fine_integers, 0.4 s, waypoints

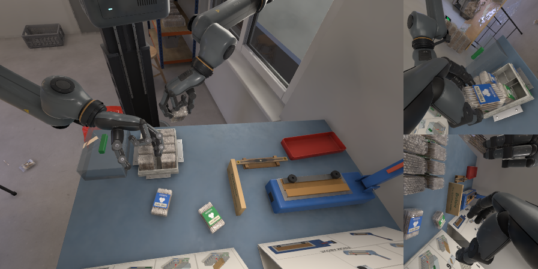R 590 -181 188, 84 -1 -54, 1 100 -1, 62, tips 16 8 124, 27 86 125, 6 86 125, -13 40 66. L 484 -21 184, 20 -11 -97, 23 97 -6, 43, tips 16 -17 124, 26 -77 125, 6 -77 124, -13 -42 57. Camera 869 -224 617, -49 39 -78, 53 84 8
59016,-18143,18765,43,21417,-105,6189,1633,764,12356,2712,8583,12469,560,8624,12477,-1314,4049,6629,48395,-2082,18351,3326,29031,-1229,4314,1630,-1687,12350,2624,-7651,12466,560,-7651,12450,-1348,-4203,5672

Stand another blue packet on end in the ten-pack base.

58996,-18149,18758,58,21416,-110,6189,1647,692,12358,2747,8596,12471,560,8678,12497,-1324,4048,6639,40144,-9561,16271,5064,24187,-1973,2842,1751,-3280,12066,2538,-6952,12366,560,-6834,12250,-1324,-4124,5717
